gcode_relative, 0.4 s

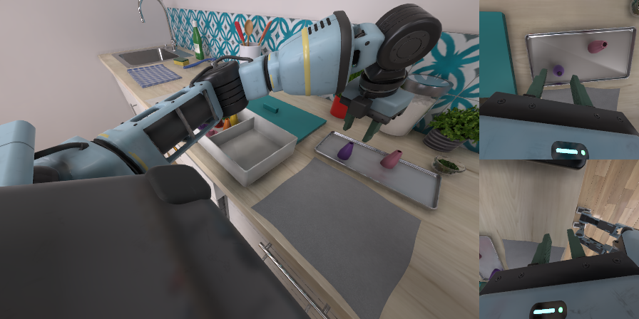R 371 -213 1058, 0 -1 -100, -93 -37 0, 32. L 645 122 997, 29 -6 -96, -22 -97 -1, 46. Base. Head 49 46. Camera 188 60 1243, 45 53 -72, 76 -65 0

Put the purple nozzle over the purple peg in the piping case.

T2 G91 G1 X1.8 Y-4.0 Z-13.4
